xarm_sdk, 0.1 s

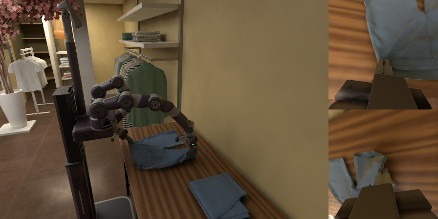R 627 -247 123, 22 22 -95, -1 -97 -23, 3. L 268 167 37, 67 -6 -74, -10 -100 0, 5. Base. Camera 84 -1291 877, 29 89 -36, 95 -32 -1
right.set_servo_cartesian([627.5, -246.5, 122.9, -166.2, -12.4, -3.6])
right.set_gripper_position(26)
left.set_servo_cartesian([267.8, 166.6, 36.8, -179.9, -42.5, -5.6])
left.set_gripper_position(49)
base.move(0.0, 0.0, 0.0)

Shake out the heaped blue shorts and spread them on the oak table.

right.set_servo_cartesian([626.4, -226.3, 145.8, -170.2, -12.1, -2.8])
right.set_gripper_position(43)
left.set_servo_cartesian([267.5, 166.6, 36.9, -179.9, -42.4, -5.5])
left.set_gripper_position(0)
base.move(-0.1, 0.1, 0.0)
